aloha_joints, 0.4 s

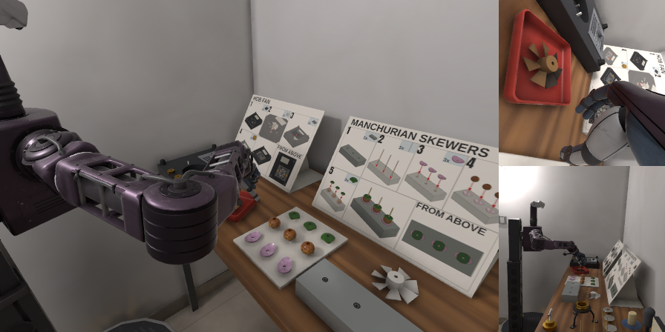R joints 108 93 -116 125 69 -41 -19, 434 -330 96, 35 -30 -89, 64 77 -1, 46, tips 13 10 105, 20 68 106, 6 69 106, -8 33 56, -18 32 50. Torso joints 641. Base. Camera -71 -706 491, 71 55 -44, 59 -81 -5
[1.880, 1.616, -2.028, 2.175, 1.206, -0.713, -0.337, 0.57, 0.013, 0.010, 0.105, 0.020, 0.068, 0.106, 0.006, 0.069, 0.106, -0.008, 0.033, 0.056, -0.018, 0.032, 0.050, 0.641, 0.000, 0.000, 0.000]

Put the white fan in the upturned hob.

[1.972, 1.742, -2.061, 1.992, 1.284, -0.746, -0.485, 0.57, 0.013, 0.010, 0.105, 0.020, 0.068, 0.106, 0.006, 0.069, 0.106, -0.008, 0.033, 0.056, -0.018, 0.032, 0.051, 0.641, 0.000, 0.000, 0.000]
